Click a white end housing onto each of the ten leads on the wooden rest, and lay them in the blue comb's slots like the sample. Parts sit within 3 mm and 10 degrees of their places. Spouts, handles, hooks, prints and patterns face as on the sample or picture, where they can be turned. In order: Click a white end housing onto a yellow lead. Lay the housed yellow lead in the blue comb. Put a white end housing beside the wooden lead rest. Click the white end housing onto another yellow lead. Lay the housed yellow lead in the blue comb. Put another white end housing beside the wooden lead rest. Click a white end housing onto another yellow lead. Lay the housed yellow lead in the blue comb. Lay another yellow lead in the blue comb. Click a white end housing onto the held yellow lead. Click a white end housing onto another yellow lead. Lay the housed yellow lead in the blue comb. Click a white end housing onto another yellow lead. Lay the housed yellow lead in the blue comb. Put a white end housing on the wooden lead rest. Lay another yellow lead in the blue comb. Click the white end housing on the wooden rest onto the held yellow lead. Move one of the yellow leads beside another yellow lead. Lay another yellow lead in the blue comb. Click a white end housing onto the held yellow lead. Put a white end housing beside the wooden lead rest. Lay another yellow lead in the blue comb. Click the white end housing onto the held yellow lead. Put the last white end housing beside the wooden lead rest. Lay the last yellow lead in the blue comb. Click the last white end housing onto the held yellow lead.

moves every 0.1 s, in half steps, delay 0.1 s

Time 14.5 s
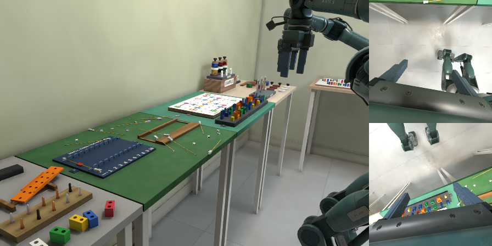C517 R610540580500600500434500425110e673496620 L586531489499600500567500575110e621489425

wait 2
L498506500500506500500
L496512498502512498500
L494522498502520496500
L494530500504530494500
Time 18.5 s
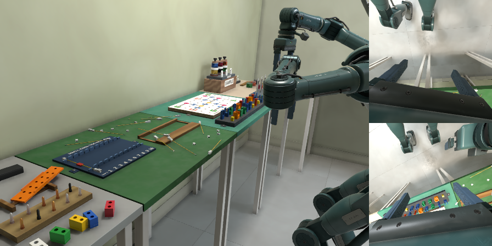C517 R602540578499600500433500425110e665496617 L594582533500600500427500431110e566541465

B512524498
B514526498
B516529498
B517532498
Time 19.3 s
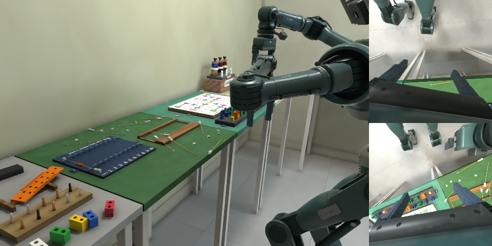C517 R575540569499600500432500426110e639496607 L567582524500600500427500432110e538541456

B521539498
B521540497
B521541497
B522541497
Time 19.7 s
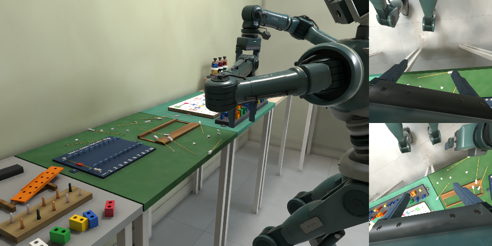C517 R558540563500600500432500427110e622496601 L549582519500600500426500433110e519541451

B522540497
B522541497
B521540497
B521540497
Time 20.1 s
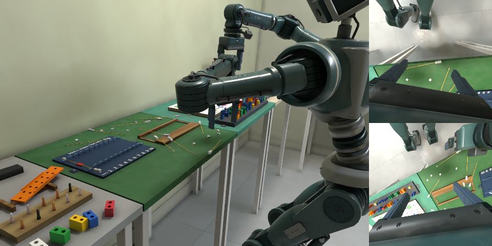C517 R542540558500600500431500427110e604496595 L533582514500600500426500433110e501541446

B520538497
B520538497
B520536497
B519534498
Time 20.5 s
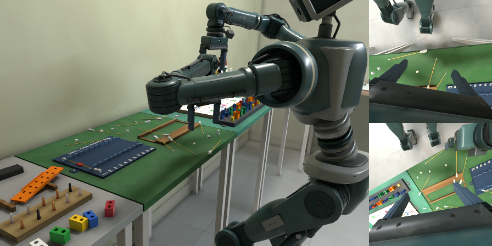C517 R523540553500600500431500428110e588496589 L514582508500600500425500434110e483541441

B517532498
B516531498
L500500500 B515529498
B514527498
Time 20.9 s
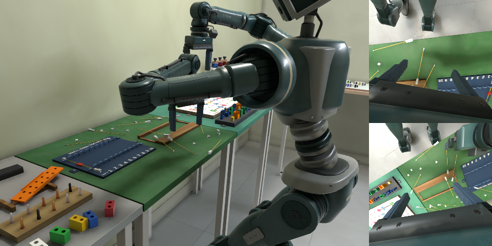C517 R511540549500600500430500428110e574496585 L501582504500600500425500434110e469541437

B513524498
B511521498
B509518499
B508515499
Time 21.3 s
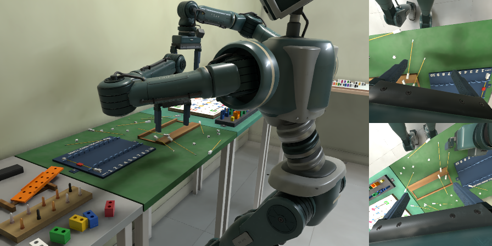C517 R500540546500600500430500429110e565496582 L490582501500600500424500435110e459541434

B507512499
B505509499
B503506500
hold
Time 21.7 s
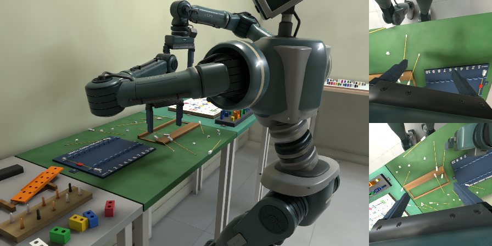C517 R496540544500600500430500429110e561496580 L485582500500600500424500435110e454541433

hold
hold
R504506502498500498500 L502502502500500500460
R512516505496500496500 L504504506500500500460
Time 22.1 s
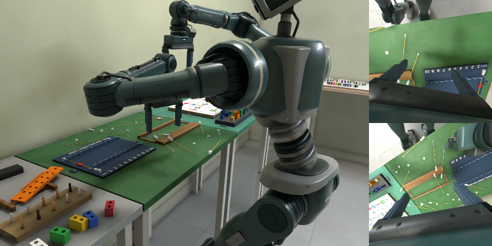C517 R496541545500600500430500429110e561497581 L486582500500600500424500435108e454541434

R529538516489498489500 L509510517500500500460
R544558525483498483500 L514514527500500500460
R560578533478498478500 L519520538500500500460
R567588535476498474460 L521524540500500500460
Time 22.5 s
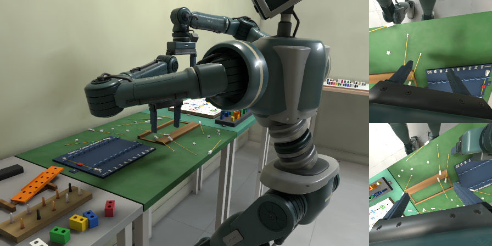C517 R503550548509599491430500428110e565505589 L488584504500600500424500435076e453543440

R571594538474496472460 L523524542500500500468
R571594538474496472460e537570539 L523524542
R571594538474498472460e540566533 L523524544
R573596540474498472460e536570527 L523526544
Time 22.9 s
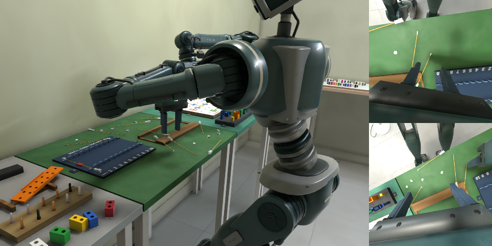C517 R518570556529592474432500427086e574520598 L492590513500600500424500435041e454548452

R571596540474496472460e534566523 L523524544
R569594537474496472468 L523524542
R564584533478498474500 L521522538
R552570528482498479500 L516518531
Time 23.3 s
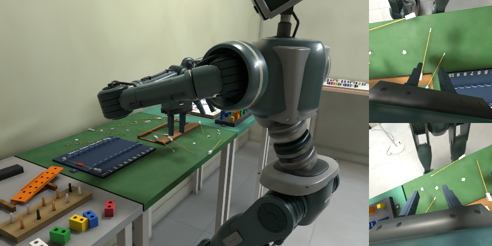C517 R533590564547577458434499425050e580534601 L497595523500600500424500435040e456551462

R535546519489498487500 L511510519
R517524509495498492500 L505506510
R508508503 L502502504
R502502500
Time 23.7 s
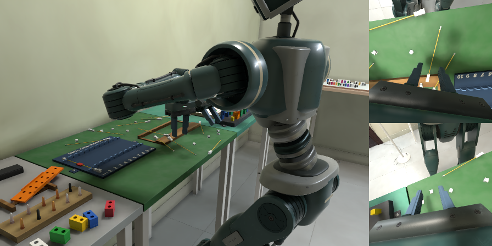C517 R540599567554569453434500425040e581539601 L499597526500600500424500435040e457552465

hold
hold
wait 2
R504504496500500500478 L504500494
R508510495 L509502487502500502472
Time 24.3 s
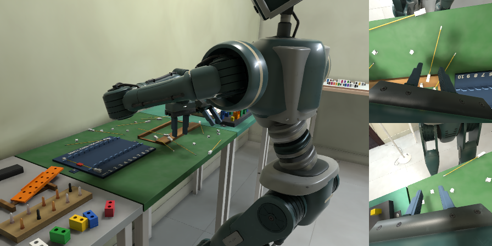C517 R540599567554569453435500424036e582539601 L499597526500600500424500435040e457552465

R511522493 L520508471504500504500
R511532491 L533516456506500504500
R509538493 L540530449508500507500
R504536498 L540542449508500507500
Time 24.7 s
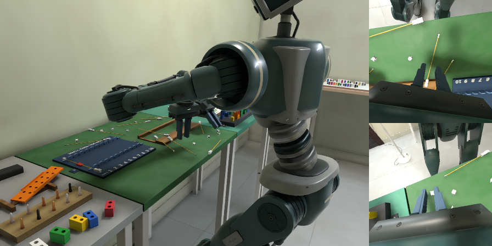C517 R542605566555569453435500424018e583542601 L505601518496600504424500435012e458555461

R500526500 L527544464
R500514500500500500482 L516540479502500500500
R500506500 L507526490502500500500
L502512498500500500488
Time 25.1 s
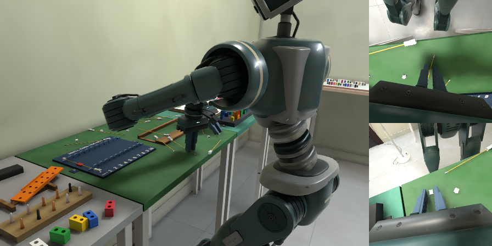C517 R542608566555569453435500424015e582544600 L509608513494600506424500435012e459560457

L498506500500500500500
L500506502
hold
hold
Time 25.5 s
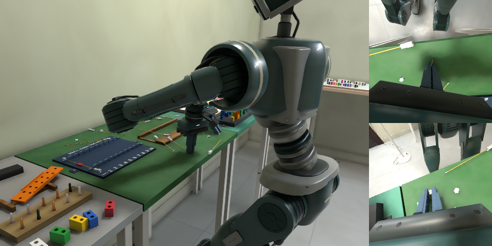C517 R542608566555569453435500424009e582544600 L509609512493600506424499435001e459560457

hold
R500500500
R500484500 L502504504
R500464500 L502500504
R498444500e509464509 L502480502
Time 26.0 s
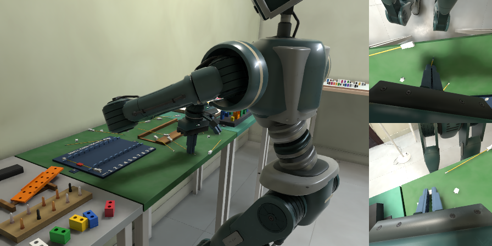C517 R542606566555569453435500424009e583543601 L509609512494600506424499435001e459560457

R496438498500504500500 L500458502
R483450489500512500500 L496440502500496500500
R466470477498524500500 L492440499500490500500
R443486463498540500500 L478458500498472500500
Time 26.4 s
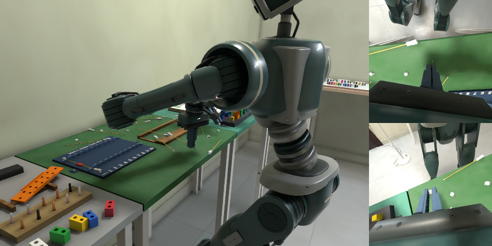C517 R540595564551570450430500428009e583538602 L509599513494600507426500433001e457555459

R425496452500552500500 L464482501498452498500
R414500447500558498500 L448496502498430498500
R412500445500560500500 L436500501496416498500
R412500445500560500500e492502495 L432502501496410496500
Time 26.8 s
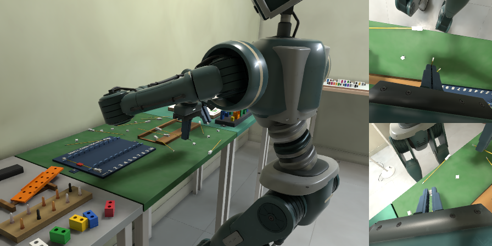C517 R522594553526569433407500464009e580540600 L498595513493600502465500406001e456554454

R412502445500562500500 L432502501498408496500
R412500445500562500500 L430502501500406496500
R412500445500560502500 L430502501500406496500
R412500445500560502500 L432502501502408496500
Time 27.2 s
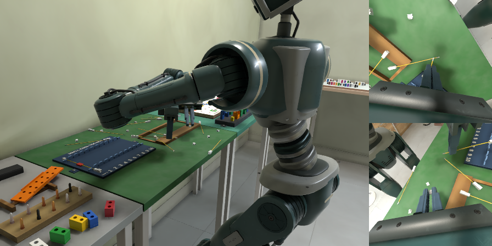C517 R503594541495570428400500507009e577541599 L484596513497600499532500405001e456554446

R414502445500560500500 L432500501502408498500
R424502448500554500500e469480486 L440500501502416498500e500492478
R433502453500544500500 L449500506502428498500
R451500458500528502500 L473500516502452500500
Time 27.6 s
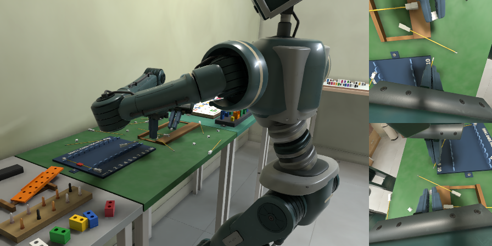C517 R488594532471569434409501541009e570538596 L472595513500600499577500436001e456553441

R469502465500514502500 L494502522500476500500
R482500479 L506500523500492500500
R491500489 L507500515
R496500496502500500500 L505500508
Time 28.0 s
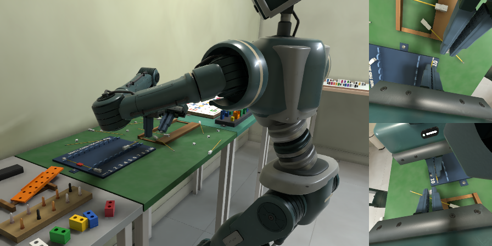C517 R482594525464569437413500550009e566537593 L471596517500600500587500450001e456554445

hold
L500500500
hold
hold
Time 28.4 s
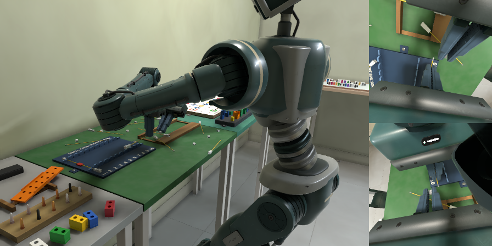C517 R482594525464569438413500550009e566536593 L471596518500600500587500450001e456554446

hold
L504500498
L508498495500498500500
L517496489
L521494488
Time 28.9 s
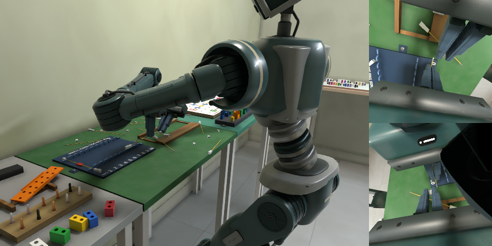C517 R482594525464569438413500550009e566536593 L473595516500600500587500451001e456554445

L519496491
L512498495
L510500501
L508500507
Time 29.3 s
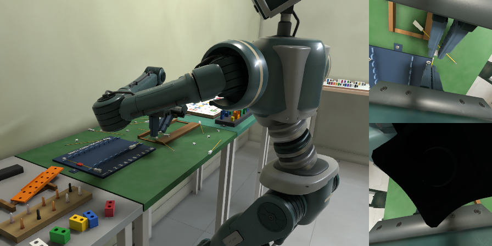C517 R482594525464569438413500550009e566536593 L476595516500600500587500451001e456554445

L505500508
L504500506
L502500504
hold
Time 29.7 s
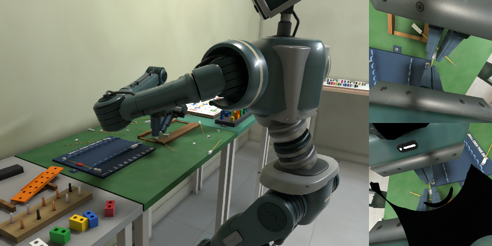C517 R482594525464570438413500550009e566536593 L477595517500600499587500451001e456554446

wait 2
L502500502
R500500498 L502500504
R500500496 L505500508
R498500496498500500500 L507500513502500500500
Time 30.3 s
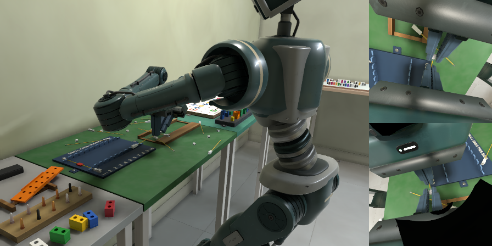C517 R482594525464569438413500550009e566536593 L477595518500600500587500451001e456555448

R498500494 L507500511
R497498490 L507498511504500498500
R497496488498500502500 L507498511
R495496486 L507498513
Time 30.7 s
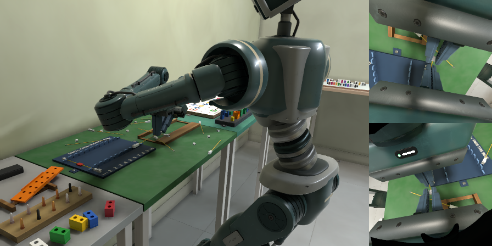C517 R482594525464570438413500550009e566536593 L478595518500600500587500451001e456555448

hold
R495498486 L507498511
R497498488 L505498508
R499498490 L504498506
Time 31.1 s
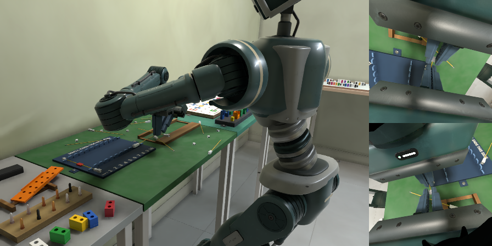C517 R482594525464570438413500550009e566536593 L478595518499600499587500451001e456555449

R498500494 L500500502502500498500
R500500500500498500500 L498500498500500500500
R502502502 L498502498
L496502496
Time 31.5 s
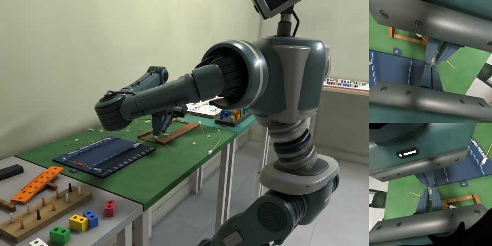C517 R482594525465570438413500549009e566536593 L478595518500600499587500451001e456555449

R502502504
R502500504
hold
hold
L496500498498500502511
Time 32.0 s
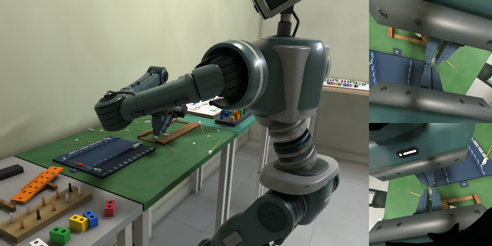C517 R482594525464569437413500549009e566537593 L478595518500600500587500451001e456555448

hold
L498500498
hold
hold
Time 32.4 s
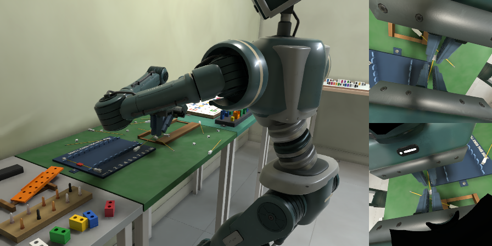C517 R482594525465570438413500549009e566536593 L477595518499600499587500451012e456555448

L500500498
hold
L500500498
L500500498500500500488
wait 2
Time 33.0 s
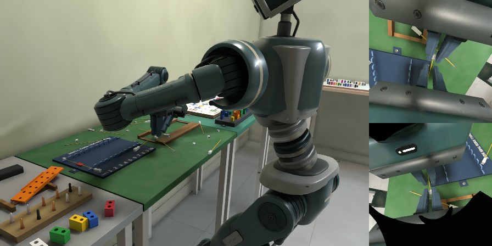C517 R482594525465570438413500549009e566536593 L477595517499600499587500451003e456555448

hold
hold
hold
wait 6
R500500500500500500510
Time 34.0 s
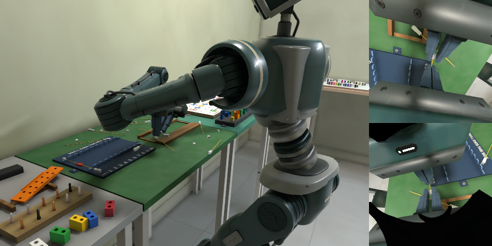C517 R482594525465570438413500549009e566536593 L477595517499600499587500451001e456555448

hold
hold
hold
R502500502
R503500508
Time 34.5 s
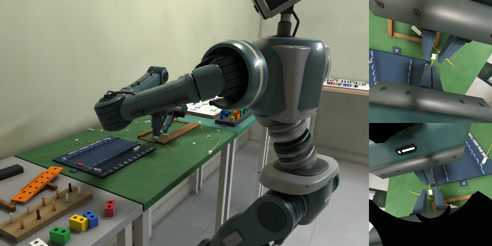C517 R482594525465570438413500549019e566536593 L477595517499600499587500451001e456555448

R511500519 L496500498500498500500
R522500532502502500500 L490500495500494500500
R535504543506504496500 L473502486500480500500
R550506552513508491500 L448504474500462500500
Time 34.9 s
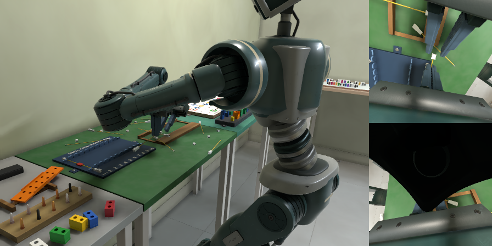C517 R486595532464571440414500551019e571535596 L475595516499600499590500456001e456554446

R568510559521510486500e544438525 L423506462500446500500e502494470
R583512565527514482500e544420521 L409506455502434500500e501482436
R593514573532516478521 L400506448502426500500
R595514573532518476500 L398504448502426500500
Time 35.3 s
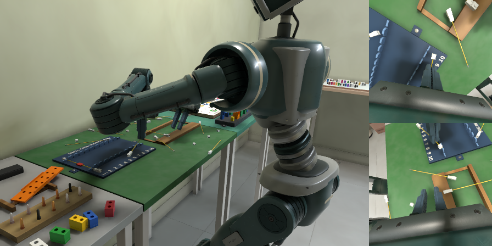C517 R500596543467583454418500558019e581520601 L459596508500600500600500494001e456551433

R596518576532518474500 L398508448500426500500
R596516576530518472500 L396506450500428500500
R596514576530516470500 L396506448500426502500
R596514576530516470500e549490510 L396506448500426502500
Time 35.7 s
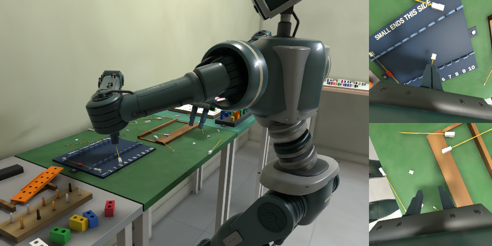C517 R523600561481596480427500569040e591509602 L435597496500600500585500552001e458549425

R591514571528516472500e551512514 L403506452500430502500
R581514564524516474500e547518514 L413504457498438502500
R562510551518512479500e535516509 L434504467500454502500
R536506529511506487500 L461502481500474500500
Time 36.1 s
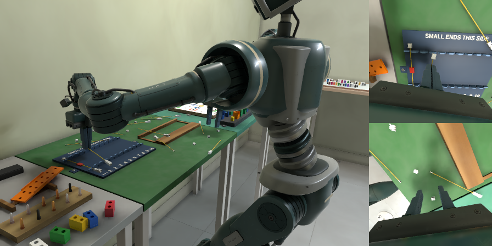C517 R539602573496600497435500576040e601512605 L419598487500600500557500582001e458548424

R517502513 L483500493500488500500
L494500500
hold
hold
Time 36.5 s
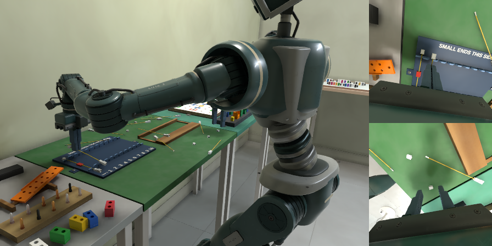C517 R542602576500600500436500577040e602512605 L415598486500600500550500587001e458548424

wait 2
R500504502500500500478
R502508502
R502516502
R502522502e500524504
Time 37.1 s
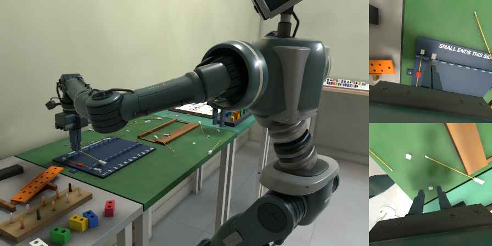C517 R542604576500600500436500577022e602513605 L415598486500600500550500587001e458548424

R500526502e502530506
R500526502e498530504
R500520502
R500510500500502500482
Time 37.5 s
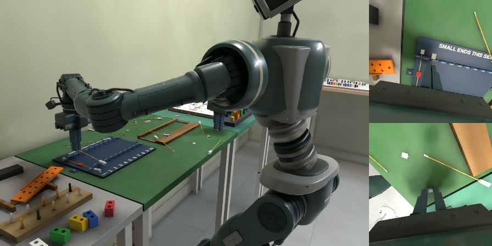C517 R542609577500600500436500577018e601519606 L415598486500600500550500587001e458547424

hold
R500502500500500500500
hold
hold
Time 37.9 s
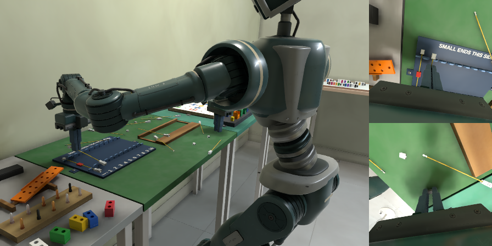C517 R542610577500600500436500577011e601519606 L415598486500600500550500587001e458547424

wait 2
R500500500
R500496500
R500476500
R500456500
R498442498
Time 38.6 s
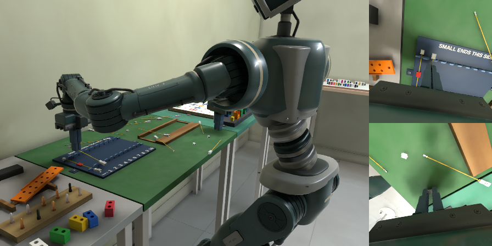C517 R542605577500600500436500577011e603517606 L415598486500600500550500587001e458547424

R495442492500502500500
R480460476500510500500
R461484457500518498500
R441504437500528498500e407494483
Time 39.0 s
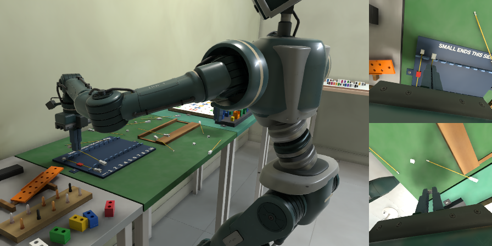C517 R538596572500600500442500581011e599513605 L415598486500600500550500587001e458547424

R428510422500534500500e392498474
R422512416500536502500e388506465
R421512412500536502500e391510458
R422514414498536500500e398512450
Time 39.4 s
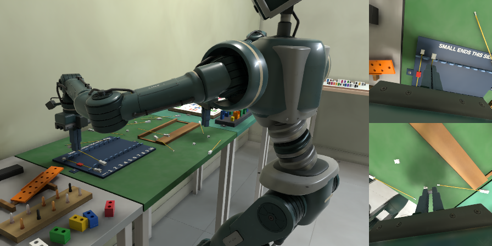C517 R522599555500600500464500593011e576513597 L415598486500600500550500587001e458547424

R420512414498538500500
R422512416500536500500
R428512420500534502500
R441510435500528502500
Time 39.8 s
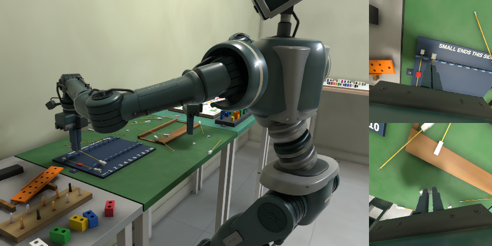C517 R504602535500600500492500600011e556517584 L415598486500600500550500587001e458548424

R457506455500520500500
R478502476500510500500
hold
R498500502
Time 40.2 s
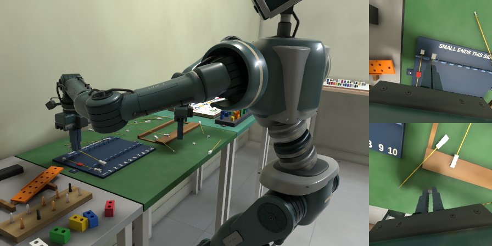C517 R500602530500600500499500600011e550519578 L415598486500600500550500587001e458548424

hold
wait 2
R500504500 L500502498
R500508500 L500508496500498500500
R500516498 L500518494
